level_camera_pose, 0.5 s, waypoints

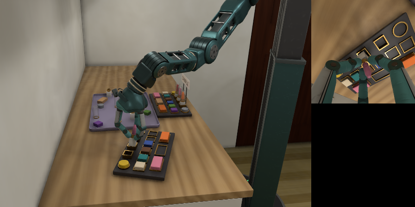R -69 437 814, 0 100 0, 97 0 23, 18, tips 0 -13 150, 18 10 152, -16 9 152. Base. Camera 510, 1 37 93, 100 -2 0
R483609454500600500597500523018t500500500i500500500m500500500 B500500500

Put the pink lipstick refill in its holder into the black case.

R483610453500600501597500523021t500493502i499500500m501499500
